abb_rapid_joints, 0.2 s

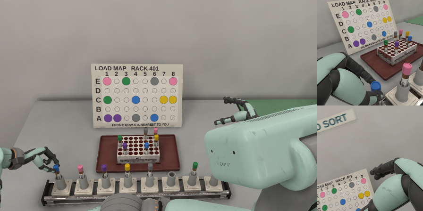R joints 49 15 -29 136 45 -105 136, 412 46 392, 30 88 -37, 95 -26 16, 81, tips 13 -10 103, 18 89 104, 3 90 105. L joints -23 61 39 84 141 -95 11, 283 553 160, 0 -63 -77, -100 0 0, 5, tips 13 -26 104, 13 -50 106, 5 -37 60. Torso joints 326. Camera -219 154 883, 78 10 -62, 17 -98 5
T_ROB_R: MoveAbsJ [49.2,15.1,-29.4,136.3,45.1,-104.9,135.5], vmax, fine, tool0;
T_ROB_R: g_MoveTo 80.6;
T_ROB_R: Set_thumb [12.6,-10.3,103.3];
T_ROB_R: Set_index [17.8,89.0,104.3];
T_ROB_R: Set_middle [3.4,89.6,105.3];
T_ROB_L: MoveAbsJ [-23.3,60.6,38.7,84.4,141.2,-94.8,10.8], vmax, fine, tool0;
T_ROB_L: g_MoveTo 4.6;
T_ROB_L: Set_thumb [12.7,-26.1,104.1];
T_ROB_L: Set_index [13.1,-49.9,105.6];
T_ROB_L: Set_middle [5.4,-36.8,59.6];
Set_torso [326.2];

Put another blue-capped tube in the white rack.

T_ROB_R: MoveAbsJ [49.2,15.1,-29.4,136.4,45.2,-104.9,135.5], vmax, fine, tool0;
T_ROB_L: MoveAbsJ [-25.2,63.2,41.1,86.0,143.6,-95.2,13.5], vmax, fine, tool0;
T_ROB_L: g_MoveTo 0.0;
T_ROB_L: Set_thumb [13.6,-33.7,101.9];
T_ROB_L: Set_index [13.9,-42.0,103.0];
T_ROB_L: Set_middle [5.4,-36.8,57.5];
